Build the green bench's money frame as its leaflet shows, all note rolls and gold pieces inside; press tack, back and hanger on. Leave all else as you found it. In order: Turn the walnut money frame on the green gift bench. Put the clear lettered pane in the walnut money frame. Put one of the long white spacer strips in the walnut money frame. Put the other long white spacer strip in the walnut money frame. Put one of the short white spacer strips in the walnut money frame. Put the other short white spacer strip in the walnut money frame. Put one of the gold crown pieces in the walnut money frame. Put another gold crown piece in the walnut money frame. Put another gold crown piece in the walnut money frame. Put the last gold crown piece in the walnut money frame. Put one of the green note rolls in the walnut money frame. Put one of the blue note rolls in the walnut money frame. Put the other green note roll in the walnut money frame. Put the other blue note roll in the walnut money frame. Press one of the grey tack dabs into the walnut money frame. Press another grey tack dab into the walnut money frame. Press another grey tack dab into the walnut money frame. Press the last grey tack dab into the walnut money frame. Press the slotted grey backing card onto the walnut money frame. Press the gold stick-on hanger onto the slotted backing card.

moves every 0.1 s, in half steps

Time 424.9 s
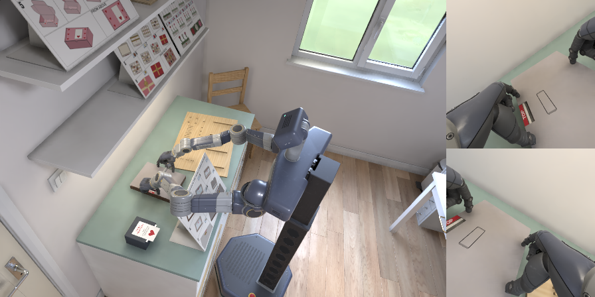C545 R442840550496599488406500534058t515497624i515596625m506543574r490540566l479539560e544770559 L426840508504599511594500465058t515503624i515403625m506457575r490460566l478460559e477753430

Lt505496501
hold
hold
R504520500i501501500 L504520499i500501500e500504504
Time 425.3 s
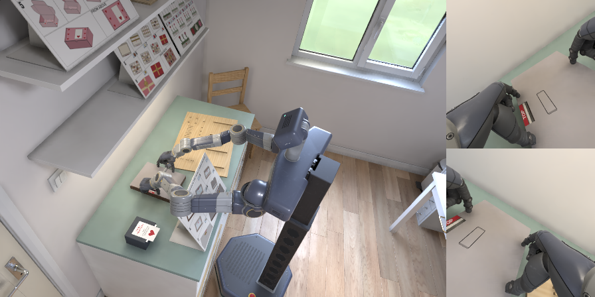C545 R442840550496599488406500534058t515497624i515596625m506543574r490540566l479539560e544770559 L426840508504599511594500465058t515503624i515403626m506457575r490460566l478460559e477753430

R504512500t500498500i501502500 L506512498t505498501i500499500
R504500500 L504502499
R506492504t499497500i500502500 L503494497i499499500
R511490517 L497492482t504500500
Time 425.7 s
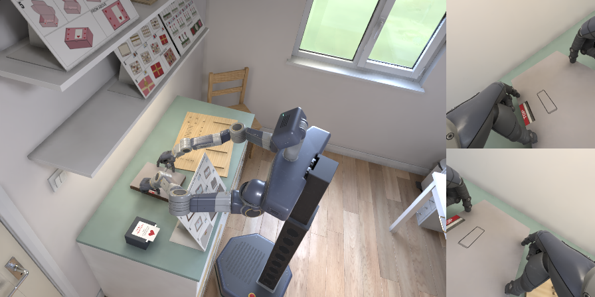C545 R442840551496599489406500534062t515495624i516599625m506543574r490540566l479539560e545769561 L426840507504599511594500465057t519502625i515402626m506457575r490460566l478460559e477751429

R516494530t500499500 L492494467t499501500
R514502525t500501500 L495500476t496502500
R507506508i500499500 L501506491
R504508500 L502510499t497501499
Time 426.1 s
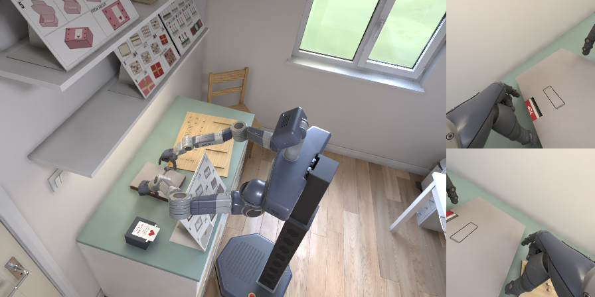C545 R444840555495599489406499534061t515495624i515598625m506543574r490540566l479539560e547769564 L425840503503599512594501465059t516504625i515402626m506457575r490460566l478460559e478751425

R502508499 L500510500t499501499
R503506497 L503506503
R502502493 L506500504
R502498493 L507498506
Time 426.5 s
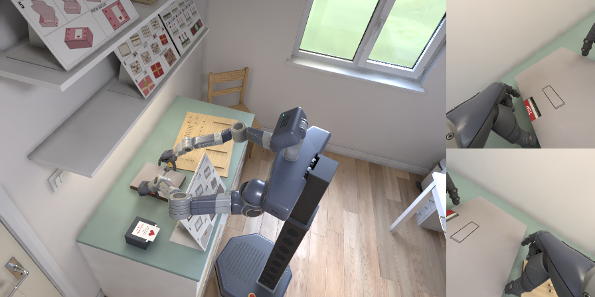C545 R443841554495599489406499534061t515495624i515598625m506543574r490540566l479539560e547770563 L425841504503599512594501465060t515505624i515402626m506457575r490460566l478460559e478752425

R502498493 L505498507e497496514
R502498495e493496492 L505500507e499498513
R502500495t501500500 L505500509
R500500496 L505500507
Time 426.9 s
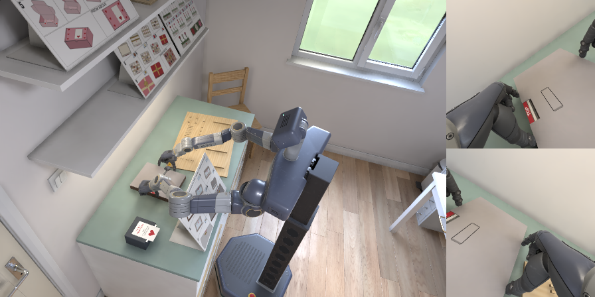C545 R443841553495599489406499534061t513495624i515598625m506543574r490540566l479539560e546769563 L425841505503599512594501466061t513505624i514402625m506457575r490460566l478460559e478752427

R499500496 L502500506i502499500
R497500499t503501500 L498500505t502499501
R497500499t503501501i500501500 L498500505t503499501
Li502500500
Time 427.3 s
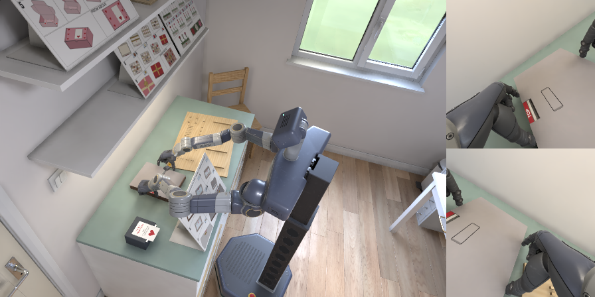C545 R442841554495599489406499534061t513495624i514598625m506543574r490540566l479539560e545769561 L424841505503599512594501466061t513505624i514402625m506457575r490460566l478460559e477752428

R501500497t504501501
R505500502i501501500 L503500497t504499500
R507500508 L499500492
R507494508 L500494494
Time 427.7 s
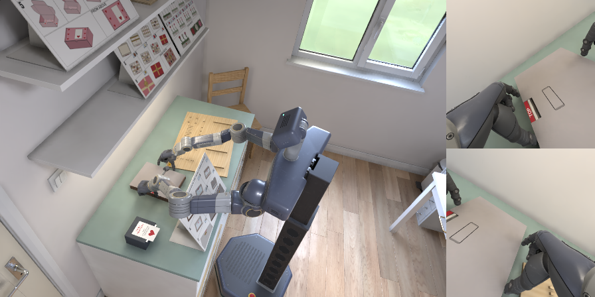C545 R442841555495599489406499534061t516495625i515599625m506543574r490540566l479539560e545770562 L424841504503599512594501465060t517504625i516402625m506457575r490460566l478460559e478752427

R506488504 L500488496
R504484500t499500500 L504484499t499500500i499500500
R504484500 L504484499t498501500
Rt498500500
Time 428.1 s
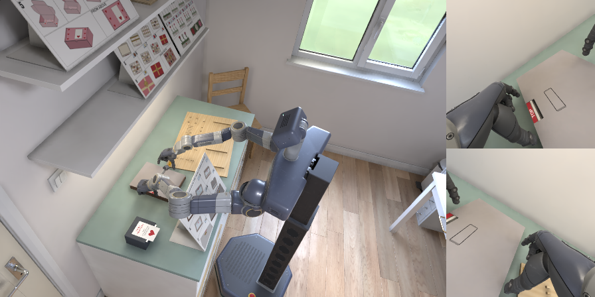C545 R442839555495599489406499534061t516495625i515599625m506543574r490540566l479539560e546768563 L424839504503599512594501465060t516505625i515402625m506457575r490460566l478460559e478751426

hold
hold
hold
R504498499
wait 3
R504500500t500501500i500497500 L504500500t500497501i500503501m500500499
R506504500t500506501i500492501m500500498r500500498l500500499 L504504499t500492501i500508501m500500498r500499498l500500498
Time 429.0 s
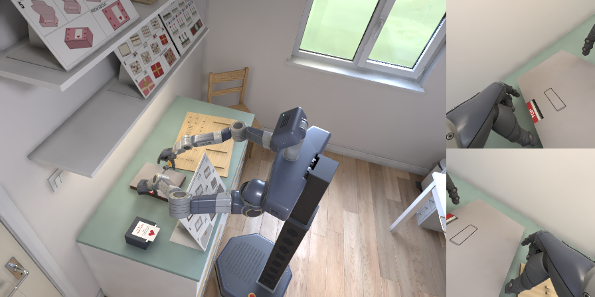C545 R442839555495599489406499534060t515496625i515598625m506543574r490540566l479539560e546768563 L424839504503599512594501465060t515504625i515402626m506457574r490460566l478460559e478751426

R506506500t500501500i500497500m500500499r500500499l501500500 L506506498t500498500i500503500m500500499r500499500l500501500
R506508500t500509501i500491501m500500498r500500498l500500498 L506508498t500492501i500508501m500500499r500500499l501500499
R506508500t500498500i500501500m500500501r500500501l500500501 L506510498t500503499i500496499m500500501r500500501l501500501
R504508500t500498499i500504499l500500501 L504508499
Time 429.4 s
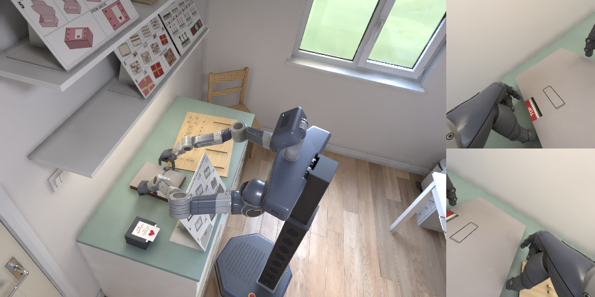C545 R443841555495599489406499534050t515502626i515590626m506543573r490540565l478539558e546769563 L424841503503599512594501465050t516498626i515409627m506457573r490460565l479461559e478752426

R504506499 L503504503r500500501
R502502493 L504500505
R502498493i500501500 L505498507
R502498493 L505498507t499500500
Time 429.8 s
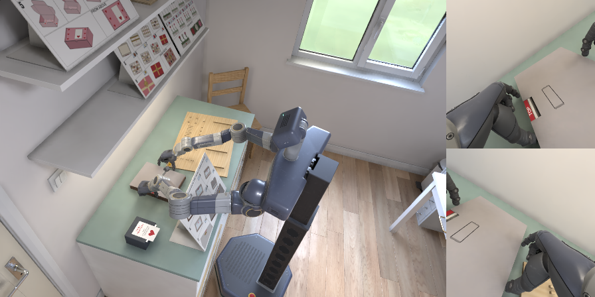C545 R442842554495599489406499534057t515498624i515596625m506543574r490540566l479539560e546770562 L424842504503599512594501465057t516502624i515404625m506457574r490460566l479461559e478753426

R502498493 L505498507e499496513
R503498492 L507498506e498496511
R505498492 L508498503t501500500
R508498493t502499500 L510498503t502500500
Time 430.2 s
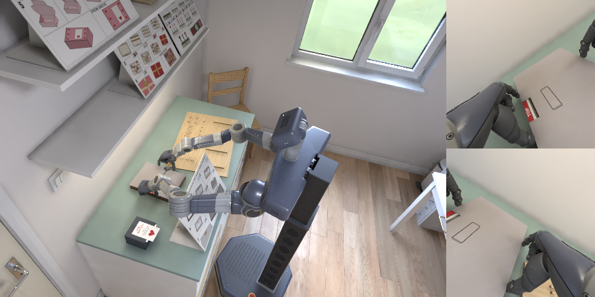C545 R442842553495599489406499534057t513498624i514597625m506543574r490540566l479539560e546770562 L425842505503599512594501466057t513502624i514403625m506457574r490460566l479461559e477752427

R508498493 L511498500
R508498493t503499500 L511500500t503501500
L509500501
R505498496t504499500 Lt504501500
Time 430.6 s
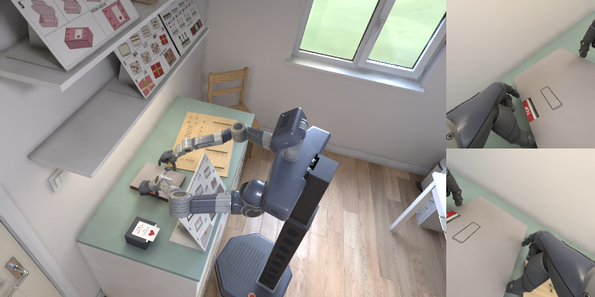C545 R443841553495599489406499534058t513498624i514597625m506543574r490540566l479539560e546770563 L426842504503599512594501465058t513503624i514403625m506457574r490460566l479461559e478752427

R507498502i502499500e497496499 L503498497
R509498507t504499500i502499501 L501498491t504501500
R507492508 L503494492t504500500i502501500
R506488504 L503488497t501500500i500501500
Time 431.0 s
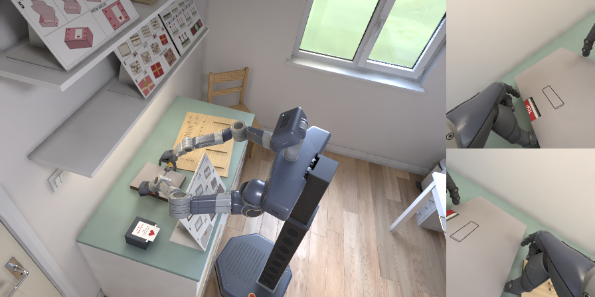C545 R444841554495599489406499534058t517497624i516596626m506543574r490540566l479539560e547769564 L425841503503599512594501465058t517503624i515404625m506457574r490460566l479461559e478751425

R503484501t499500500i499500500 L502484499t499500500
R503484501t498500500 L504486499t498500500i499499500
L504490499
R504496500
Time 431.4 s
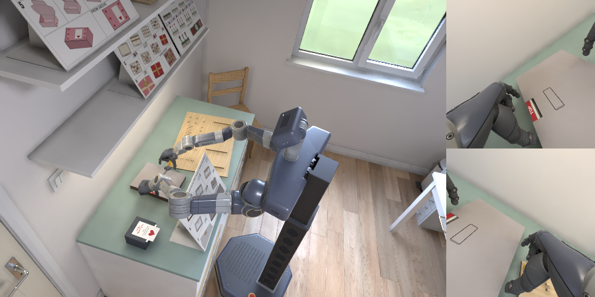C545 R444839554495599489406499534058t516497624i515596626m506543574r490540566l479539560e547768565 L426839503503599512594501465058t516503624i515404625m506457574r490460566l479461559e478750425

hold
hold
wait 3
R504500499 L502502499
R504504499 L501504497
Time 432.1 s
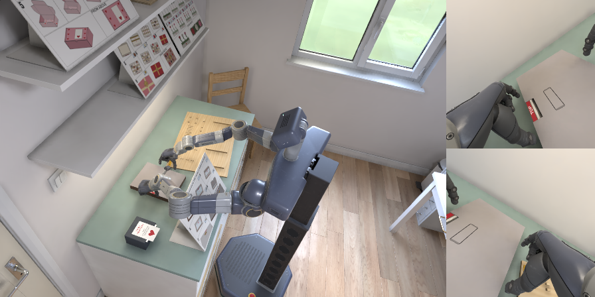C545 R444839554495599489406499534058t515497624i515596626m506543574r490540566l479539560e547768565 L425839503503599512594501465058t516503624i515403625m506457574r490460566l479461559e478750425

R503506497 L501506497
R503506497 L500508496
R504508499 L503508497
R502508499 L504508499
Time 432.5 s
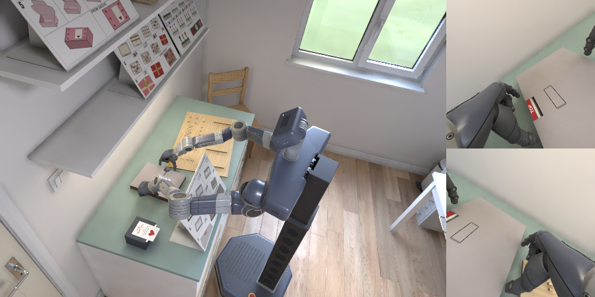C545 R444841554495599489406499534058t515497624i515596626m506543574r490540566l479539560e547769564 L425841502503599512594501465058t516503624i515403625m506457574r490460566l479461559e478751425

R501504497 L503504503
R502500495 L505500507
R502498495 L505498507
R502498493t500501500 L507498506
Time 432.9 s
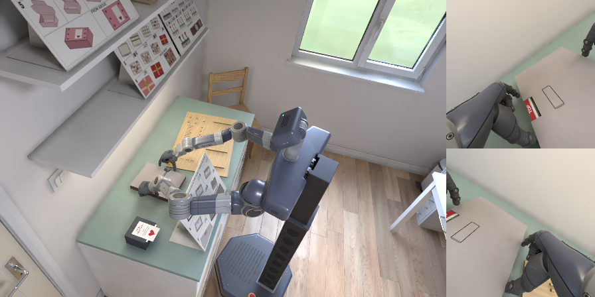C545 R444842553495599489406499534058t515497624i515596626m506543574r490540566l479539560e546769563 L425842503503599512594501465058t516503624i515403625m506457574r490460566l479461559e478752425

R502498493 L507498506
R501498491 L505498507
Ri501500499
R500498496t502501500 L501498504
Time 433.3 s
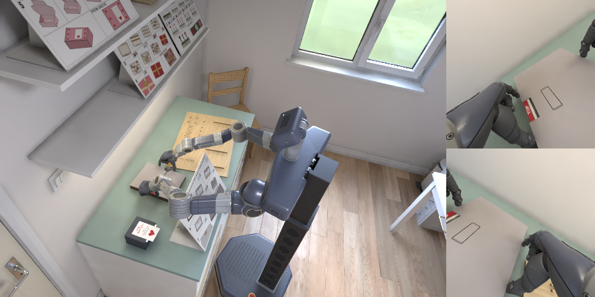C545 R443841553495599489406499534058t513497624i514596625m506543574r490540566l479539560e546769563 L426842504503599512594501465058t514503624i514403625m506457574r490460566l479461559e478752426

R499498496t503501500
L501498504
Rt504501501i502501500 L501500504t502499500
Lt503499501
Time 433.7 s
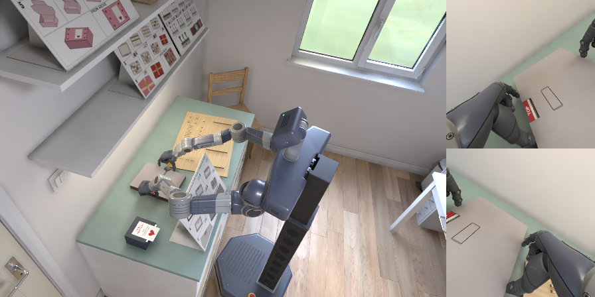C545 R443841553495599489406499534058t513497624i514596625m506543574r490540566l479539560e546769562 L425842504503599511594501465058t514504624i514404625m506457574r490460566l479461559e478752426

R503498501i502501501 L500498496
R505498507t504501501 L498496490i501500501
R507494506 L499492492t503498500i501500500e499494498
R505488502t502501500 L501488497t500499500e500490506
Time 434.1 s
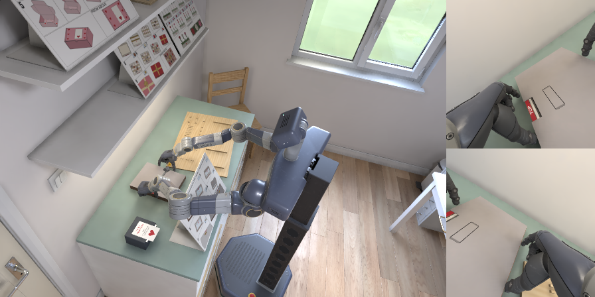C545 R443841554495599489406499534058t516497625i516597626m506543574r490540566l479539560e546769563 L424841503503599512594501465057t516502625i515403626m506457574r490460566l479461559e478752425

R505484502i499500500 L504484499t499500500
R504484500t499500500 L504486499
Rt498499500 L502490499
hold
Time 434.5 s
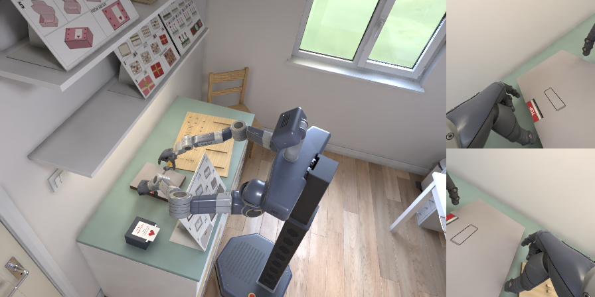C545 R443838554495599489406499534058t517498625i515597626m506543574r490540566l479539560e547768564 L424839503503599512594501465057t516502625i515404625m506457574r490460566l479461559e478750425

hold
hold
R504498500
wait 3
R503500501 L504500499
R503504501 L504504499
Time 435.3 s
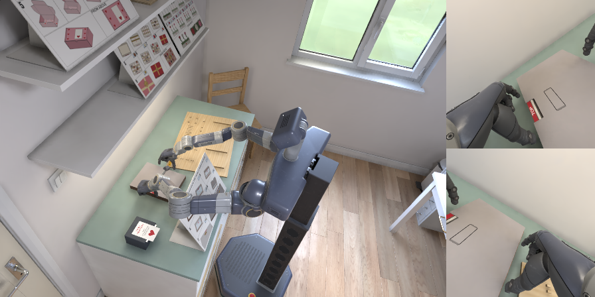C545 R443839554495599489406499534058t516497625i515597626m506543574r490540566l479539560e547768564 L424839503503599512594501465057t516502625i515404625m506457574r490460566l479461559e478750425

R504506500 L503506501
R505506502 L503508501
R505508502 L503508501
R504508500 L503508501
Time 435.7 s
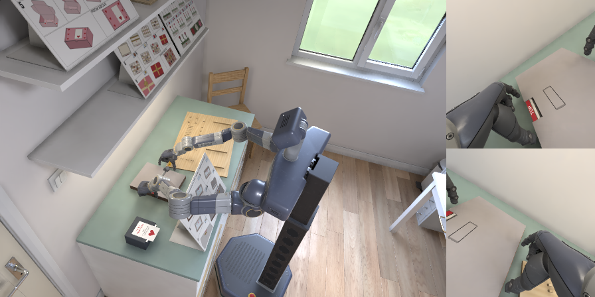C545 R443841554495599489406499534058t516497625i515597626m506543574r490540566l479539560e547770564 L424841503503599512594501465057t516502625i515404625m506457574r490460566l479461559e478751425

R503504497 L503504503
R502500495 L506500504
R502498493 L507498506
R502498493 L507498506
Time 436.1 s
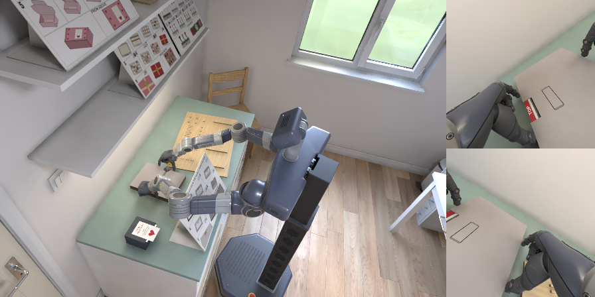C545 R443841553495599489406499534058t515497625i515597626m506543574r490540566l479539560e546770563 L425842504503599512594501465057t515502625i515404625m506457574r490460566l479461559e478752426

R502498493 L505498507
R502498493t500502501i500496501l500500499 L505498507t500501499
Rt501508501i500491501m500500497r500500497l500500498 L507498506
Rt502514501i501485501l501500497 L506498504
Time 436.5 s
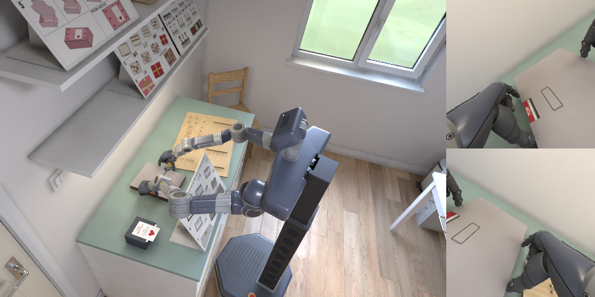C545 R443841553495599489406499534053t513501625i514592626m506544573r490540565l478539558e546770562 L425842504503599511594501465058t513503624i514404625m506457574r490460566l479461559e478752427

R505500502t503518501i502482501m500500497r500500497 L503498497t502500500
R507500508t503513500i502487500m500500497r500500497l501501497e498496501 L501498491
R507494506t502503500i501498500m500500497r500500497 L499492492t502500500
R503486503t501494500i500507500m500500497r500500497l500500498 L500488496
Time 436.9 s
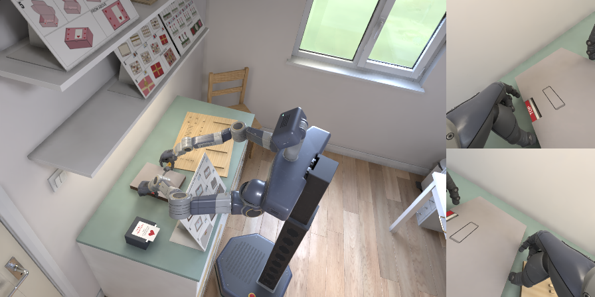C545 R443841554495599489406499534033t515514626i516580627m506544569r490540561l479540555e546769563 L424841503503599512594501465058t515503624i515404625m506457574r490460566l479461559e478752425

R505484502t499494499i499507499m500500505r500500502l500500502 L504484499
R504484500t499488499i499512499r500499504 L504484500t499500500
R504490500t500488499i500512499l500500502
Rt500490499r500500502l500500502 L502496499
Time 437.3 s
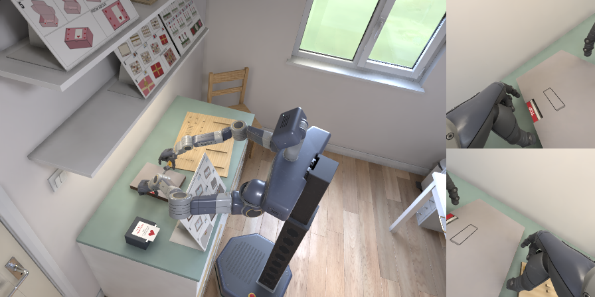C545 R443839554495599489406499534054t515500625i515594626m506544574r490539564l479540557e546768564 L425839503503599512594501465058t515503624i515404625m506457574r490460566l479461559e478751425

Rr500501501
Rr500501501l500500502
Rr500501501
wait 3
R517494489495494504500 L489494511499500498500
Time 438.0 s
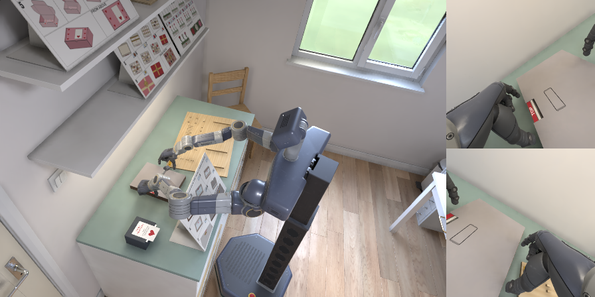C545 R443839554495599489406499534058t515498624i515596626m506544574r490540566l478540559e546768564 L425839503503599512594501465058t515503624i515404625m506457574r490460566l479461559e478751425

R531492475490486508500 L474490521498498494500e495508536
R546490468485478510500 L461486532496500491500e495516555
R553488460479474512500 L450484538495500487500
R553488459480474514500 L450486538495500487500
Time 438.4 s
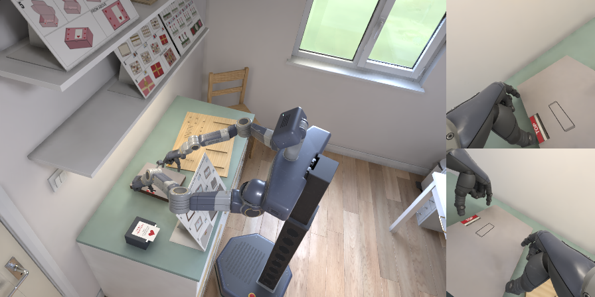C545 R451837547490597477402495520058t515498624i515596626m506544574r490540566l478540559e556770575 L416836509510599509594494466058t515503624i515404625m506457574r490460566l479461559e477754435

R547492461483478513500 L460492530496500491500
R532504473488484509500 L477506517498500494500
R518516485493492503500 L491516505
R509516495 L498516501
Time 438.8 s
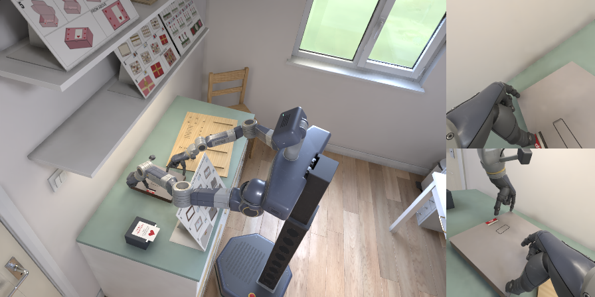C545 R458838541487594467401490509058t515498624i515596626m506544574r490540566l478540559e564776579 L410837514516598507593487466058t515503624i515404625m506457574r490460566l479461559e479761446

R504510499 L499508498
R501510497500500504500e497504497 L502508499499500498500
R503512497500500506500e499506498 L504510499498500494500
R505514496 L504516500495500493500i499499500
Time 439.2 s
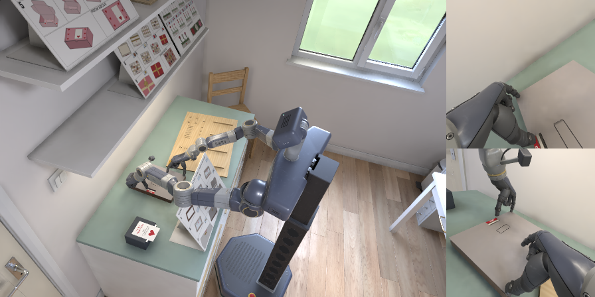C545 R458838541485593467401487509059t515497624i515596626m506544574r490540566l478540559e564777579 L409839514517598507593487466058t515503624i515404625m506457574r490460566l479461559e479763448

L504524500495500491500
L506530498496500489500
L509536496495502487500
Li501496500
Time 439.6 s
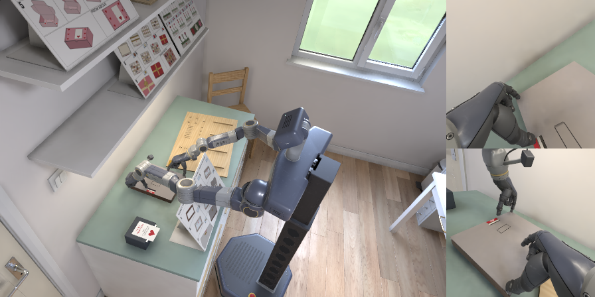C545 R459838540485593467401487509056t515499625i515596626m506544574r490540566l478540559e564777579 L408838515518598507593485466056t515503624i514408626m506457574r490460566l479461559e481765455

Li501494499
Rt500498500 Li501493499
Li502491499
R499516496501500502500t501497500 Li502490499
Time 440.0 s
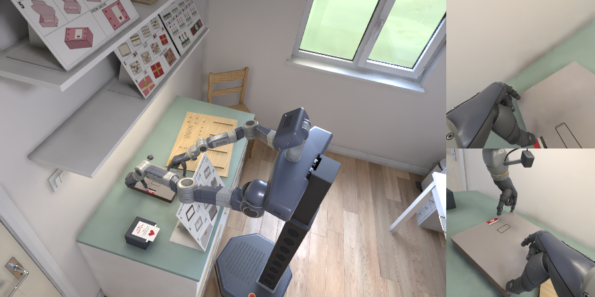C545 R459838540485593467401487509056t515499625i515596626m506544574r490540566l478540559e564777579 L408838515518598507593486466055t515503624i514409626m506457574r490460566l479461559e482766455

Li502489499
R499522496501500504500 L515532494496500491500i502488498
R498528494500500506500t501496499 L515526494497500493500i502487498
R500534494501500508500 L512520493498500494500i502487497
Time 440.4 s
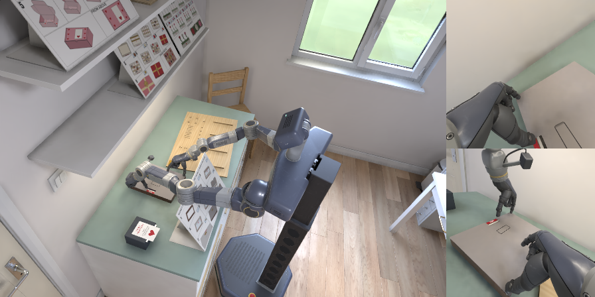C545 R458838541482593467402484509058t515497625i515596626m506544574r490540566l478540559e565778579 L409838514517598507593487466056t515503624i515407626m506457574r490460566l479461559e480765452

R501540491501500508500 L509514495497502497500i502488497
L506512498i502489497
R505542492501500504500t499501500 L504510499498500494500
L504510499
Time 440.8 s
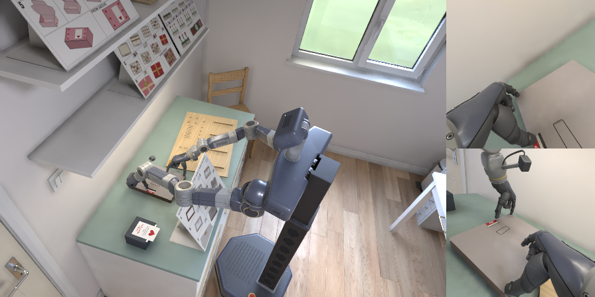C545 R458838541481592467402483508060t516495624i515596626m506544574r490540566l478540559e565778580 L410839514516599507593488466059t514503624i515400625m506457574r490460566l479461559e480764449

Rt499502501
Li501496499
hold
Rt499502501 Li501498499
Li501498500
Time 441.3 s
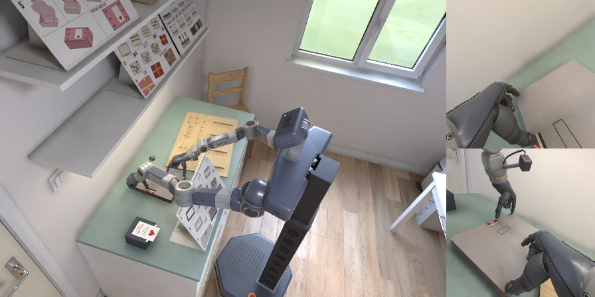C545 R458838540482592467402483508059t515496624i515596626m506544574r490540566l478540559e565778580 L410839514516598507593487466060t514503624i516400624m506457574r490460566l479461559e480764449

Li501499500
Rt499503500 Li500500501
Li500501500
hold
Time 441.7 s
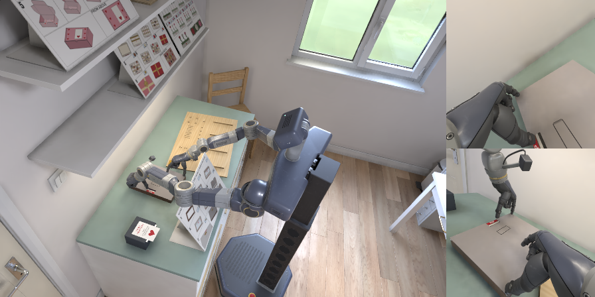C545 R458838540482593467402484508059t515496624i515596626m506544574r490540566l478540559e565778580 L410839514516598507593487466060t514503624i516400625m506457574r490460566l479461559e480764449

Li500502500
Rt499504501
Li500503501
R502538493t499503501i500501500 L503508497t501502501i500502501
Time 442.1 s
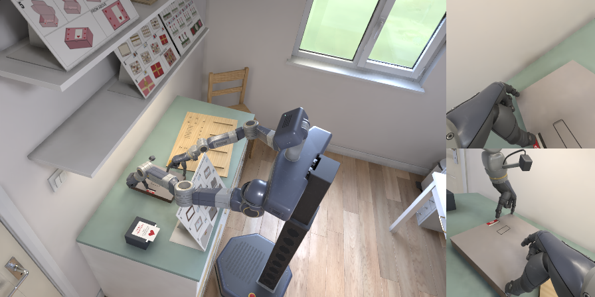C545 R458838540482593467402484508059t515496624i515596626m506544574r490540566l478540559e565778580 L410839514516598507593487466060t514503624i515400625m506457574r490460566l479461559e480764449

R502528495502502499500 L503500497499500498500t501502500
R501514497500502494500t499502501i500502500 L503490497501502502500i500503501
R498496501500502496500 L511478496502508506500e491472469
R495478504504502499500i499500500 L521470494501514508500i500501500
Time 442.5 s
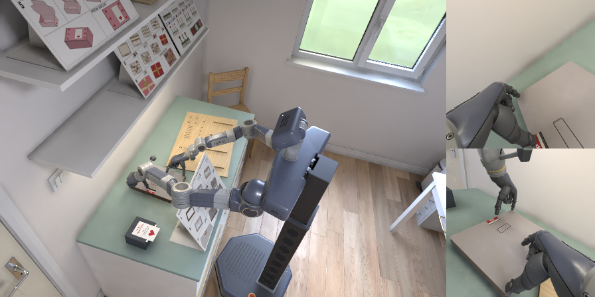C545 R457838541488594467401490508059t515498625i515599626m506544574r490540566l478540559e563776579 L410836514513599507592490462060t515505624i515403626m506457574r490460566l479461559e478760444

R476476516515502499500i500499500 L534476494500522511500
R458488529525502497500t500498499 L543486494501528515500
R443500536531504497500t500502500i500496501m500500499e438472451 L542494493504530516500i500499500
R439504536533504496500t501500500i500499500m501500500e436476439 L540496493504530516500
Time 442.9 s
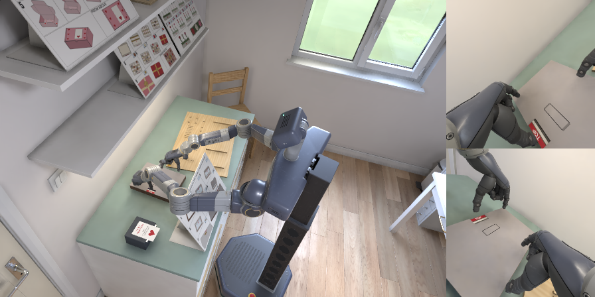C545 R447836548491598485401492509057t514498625i515596626m506544574r490540566l478540559e555770573 L418833513504600507583501444060t515505624i515402625m506457574r490460566l479461559e477755433

R446504531528502496500t501503501i500496501m500500499e443488434 L541496495503530514500
R459506526522502496500t500499499i500501499m500500501 L545496496501530515500t500499500i500501500
R475512518515502499500t500503500i500497500m499500500 L551496493502528516500e502486467
R492520507509502501500t500509501i500492501m500500497r500500497l500500498 L557500493503526514500t500498500
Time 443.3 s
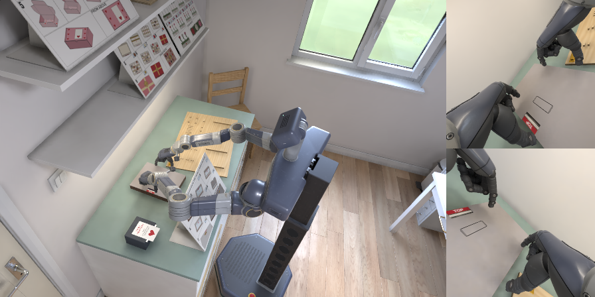C545 R439839553493600500401494509054t515500625i515594626m506544574r490540566l478540559e545769561 L428833511494599509568511427059t515504624i515403626m506457574r490460566l479461559e478752424

R501514504t500498500i500502500m500500501r499500500l500499500 L559510492503516507500i500501500
R504504500m500500501r500500501 L552516495501506502500
Rm500500502r500500502 L533522498
Ri500502499 L517524500
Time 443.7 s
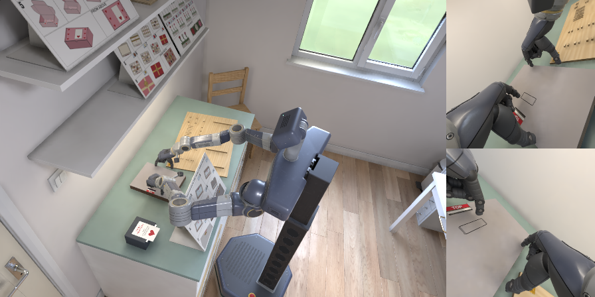C545 R439840554493600501401493509057t515498625i515596626m506544574r490540566l478539559e544770560 L436837510492599510564512424057t515503624i515404626m506457574r490460566l479461559e479753419

R504504500 L509520501e498510511
R504506500 L504512500e498502511
R504508499499500498500 L503508501501500502500e501510502
R504510500 L504512499
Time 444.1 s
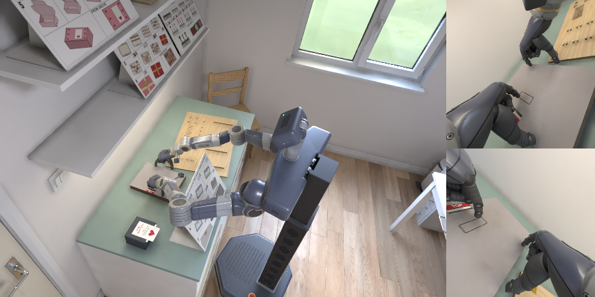C545 R439841554493600501401493509058t515497625i515596625m506544574r490540566l478539559e544771558 L437839511492599510564513424058t514503624i515404626m506457574r490460566l479461559e479754419

R504508499499500498500 L501520497503500503500
L502526499t501500501
L501534497503500503500
L499540496504500505500
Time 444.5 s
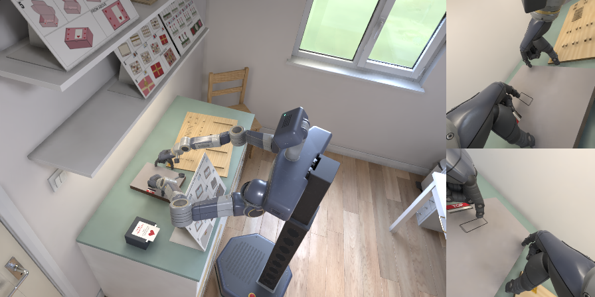C545 R439841554493600500401493509058t515497625i515597625m506544574r490540566l478539559e543771557 L437838511491599511563515424059t512505624i515404626m506457574r490460566l479461559e479756419

L500542494t504498501
Lt505497501
Ri500498501 Lt506497501
Ri501497501 Lt506496501
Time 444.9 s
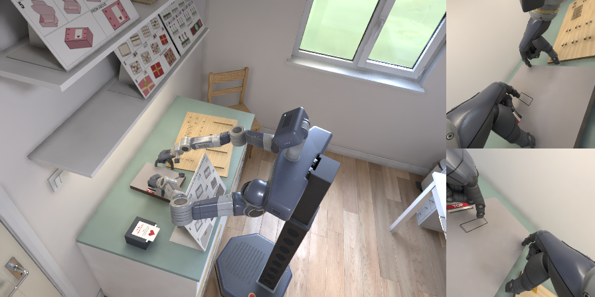C545 R439841554493600500401493509058t515497625i515598625m506544574r490540566l478539559e543772557 L437838511490599510563514423060t513505624i515404626m506457574r490460566l479461559e478755421

R500512500500500496500 L499536492
R498520501500500494500i501497501 L499528492504498500500t505495501
R500526500499500492500 L500522494504498499500
R504534500500500489500 L499514498504500500500t505497501
